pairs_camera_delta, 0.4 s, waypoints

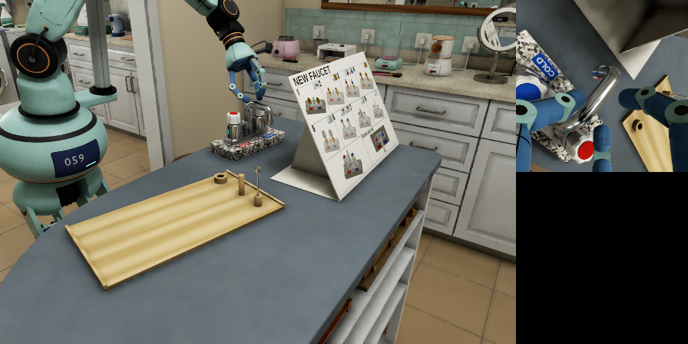R -7 -219 1080, 38 92 -7, -36 8 -93, 36, tips 0 -26 146, 23 13 146, -23 13 147. Camera 1292, 0 -89 -45

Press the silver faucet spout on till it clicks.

position x=+0 y=-9 z=-6 rotation rx=+7.5 ry=+3.7 rz=-12.8 grip=+1 thumb thumb_x=+0 thumb_y=-1 thumb_z=-1 index index_x=+0 index_y=+0 index_z=+0 middle middle_x=+0 middle_y=+0 middle_z=-1
